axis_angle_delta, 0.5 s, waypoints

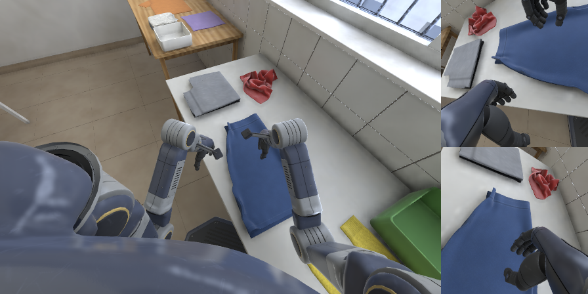R 446 -45 867, -19 -3 -98, 96 20 -20, 35, tips 16 25 123, 21 74 125, 4 76 125, -12 79 122, -28 80 109. L 349 164 865, -25 5 -97, -95 19 25, 73, tips 15 -3 125, 21 -90 125, 4 -91 125, -13 -91 122, -28 -92 108. Base. Head 17 59. Camera 97 20 1430, 49 15 -86, 29 -96 0

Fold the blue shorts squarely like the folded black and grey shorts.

right position: 15.6 10.5 -2.5; rotation: 0.07 -0.16 0.98 28.0; gripper: 4.7; thumb: -0.1 -0.9 0.1; index: 0.0 0.4 0.0; middle: 0.0 0.1 0.0; ring: 0.0 0.0 0.0; little: 0.0 0.0 0.0
left position: 0.0 0.0 0.0; thumb: 0.0 0.0 0.0; index: 0.0 0.0 0.0; middle: 0.0 -0.1 0.0; ring: 0.0 0.0 0.0; little: 0.0 -0.2 0.0
base: 0.0 0.0 0.0
